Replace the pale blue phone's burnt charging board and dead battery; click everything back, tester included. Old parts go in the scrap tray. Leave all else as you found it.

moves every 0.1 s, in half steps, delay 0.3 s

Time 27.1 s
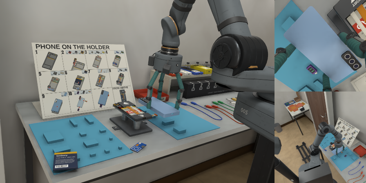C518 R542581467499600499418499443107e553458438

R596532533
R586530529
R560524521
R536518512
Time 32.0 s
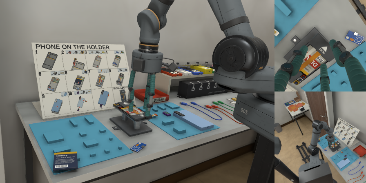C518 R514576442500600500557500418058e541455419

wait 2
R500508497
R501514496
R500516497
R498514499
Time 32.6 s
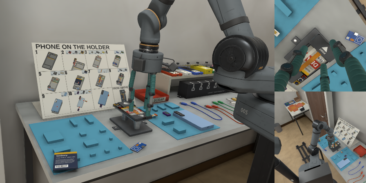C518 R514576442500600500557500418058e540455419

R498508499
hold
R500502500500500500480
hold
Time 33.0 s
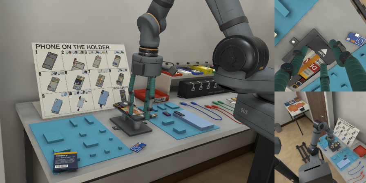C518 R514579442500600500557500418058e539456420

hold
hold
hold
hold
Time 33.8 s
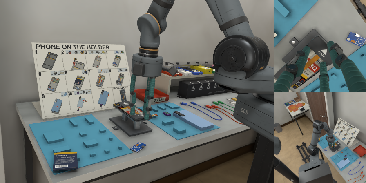C518 R514579442500600500557500418045e539456420

R498496499
R498490499
R500482500
R506480505
R523490520
R540498536
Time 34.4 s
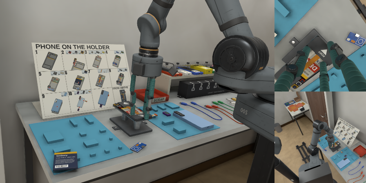C518 R514578442500600500557500418045e540455419

R555500547
R564504552
R559514548501500498500
R554528544
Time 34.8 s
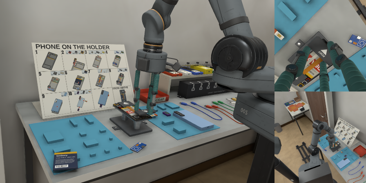C518 R522576449500600500557500418045e545454423

R556542548
R559550551
R548542539e513524555
R532526524e511520529
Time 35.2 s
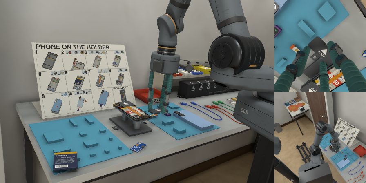C518 R534581459500600500557500418045e549456435

R513512510e503510512
R503504502
hold
hold
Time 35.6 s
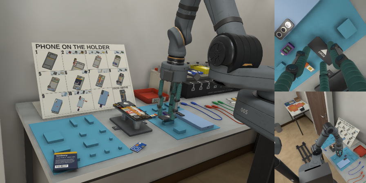C518 R542588465500600500557500418045e551460444

hold
hold
hold
hold
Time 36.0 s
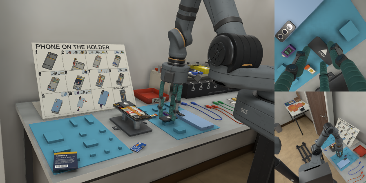C518 R542588466500600500557500418045e551460444

R498498499
hold
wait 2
R501510498
R502518497
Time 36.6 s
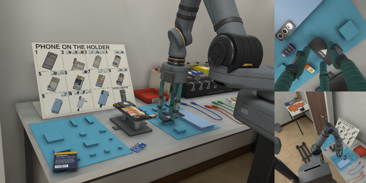C518 R542588465500600500557500418045e551460444

R501518498
R500514500
R500508500
R501504498500500500510
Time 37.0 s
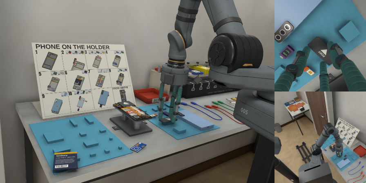C518 R542591465500600500557500418045e550462446

R500504500500500500509
hold
hold
hold
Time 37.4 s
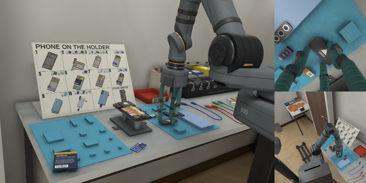C518 R542592465500600500557500418051e549463447

hold
R496488499500504500500
R488476499500510500500
R471468498500528500500
R451466498500546500515
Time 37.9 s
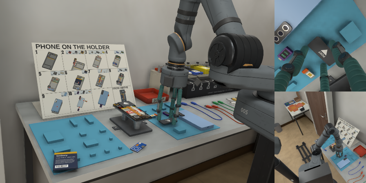C518 R542592465500600500556500417055e550462446

R438466498500558500500
R434466497499564502500
R434466497499566502500
R434468497499564502500
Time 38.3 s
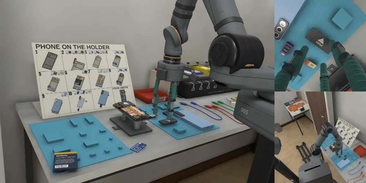C518 R534585465500600500533500406056e546459438

R433476499499566502500
R434486497500564500500
R433494499500564500500
R433498499499566502500
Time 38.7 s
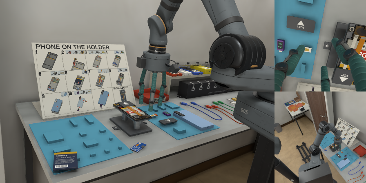C518 R520577464500600500484500401070e541459433

R436500498499564502500
R438500498500558500500
R454500497500544500500
R470500500500530503500
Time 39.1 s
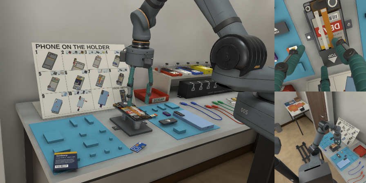C518 R503576463501600499434500425070e533464432

R486500502500514503500
hold
hold
hold
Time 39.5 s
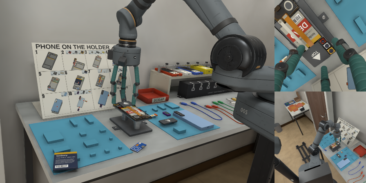C518 R496576463501600499418500443070e530467432

R501506498
R501512498
R500516500
R500514500
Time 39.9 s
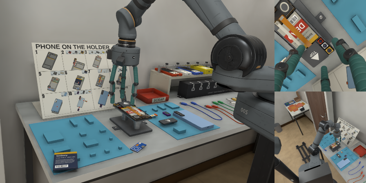C518 R496576463501600499418500443070e530467432

hold
R500502500
R500502500500500500487
hold
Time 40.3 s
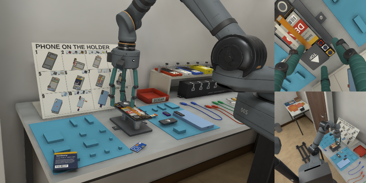C518 R496579463501600499418500443070e529468433

hold
hold
hold
hold
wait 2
